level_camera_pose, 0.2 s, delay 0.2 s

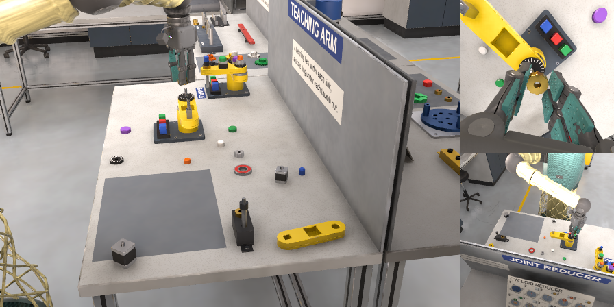R -148 477 1392, 1 100 1, -61 -1 79, 28. Base. Camera 652, -1 47 88, 100 2 0
R463619598501600501439499579028 B500500500

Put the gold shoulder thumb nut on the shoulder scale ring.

R465620596501600501438500579021
